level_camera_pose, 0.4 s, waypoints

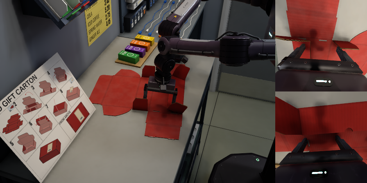R 126 877 1243, -1 100 0, -16 0 -99, 99. L 88 854 1061, -8 100 2, -99 -8 15, 110. Base. Camera 891, 0 60 80, 100 1 0
R532719561499600500484500401099 L522713515492600502401492515110 B500500500

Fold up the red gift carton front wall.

R532722561500600500485500401100 L521715515490599502402490515110
